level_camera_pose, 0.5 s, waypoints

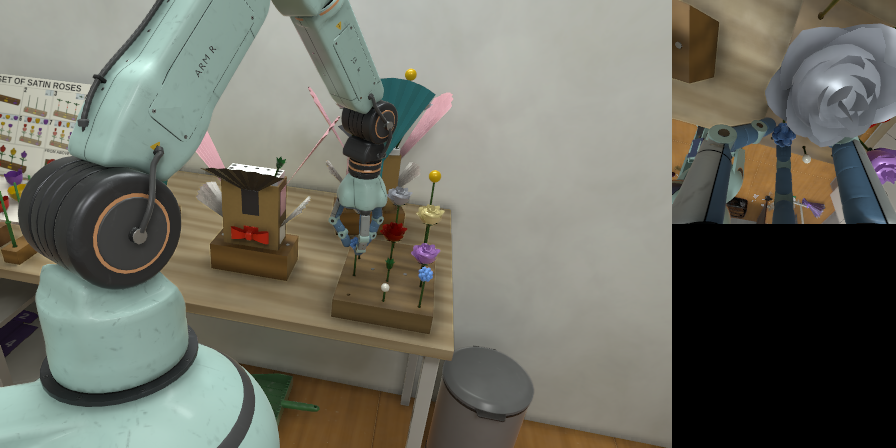R 74 493 839, 0 100 0, 93 0 -36, 22, tips 0 -19 146, 17 9 146, -17 9 146. Base. Camera 570, 3 47 88, 100 -7 0
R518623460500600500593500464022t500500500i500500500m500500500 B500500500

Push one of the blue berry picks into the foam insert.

R518621460500600500593500464007t500509496i488494494m513493493
